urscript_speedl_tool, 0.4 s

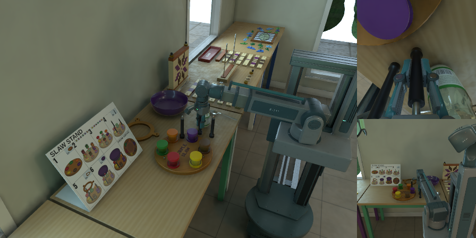R 126 904 1230, 0 100 0, -58 0 82, 16. Base. Camera 971, 0 58 82, 100 0 0

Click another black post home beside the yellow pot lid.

speedl(in_tool([0.054, -0.078, -0.161, 0.00, 0.00, -0.29]), a=5)
rq_move(235)
set_base([0.000, 0.000, 0.000])
